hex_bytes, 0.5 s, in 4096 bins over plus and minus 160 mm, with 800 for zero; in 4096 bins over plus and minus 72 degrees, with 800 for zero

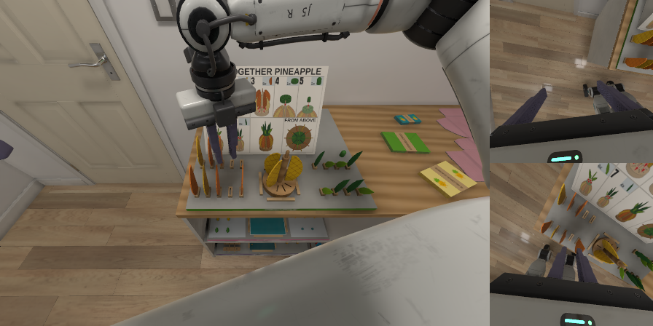R -46 319 272, 1 100 0, 91 -1 41, 25. L -452 201 162, 0 100 0, 95 0 31, 128. Base. Head -18 52. Camera 531, 0 79 61, 100 0 0

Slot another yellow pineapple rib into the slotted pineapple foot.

8BA4ABA6C800802A5BCE4800800800800800800000800800800800800
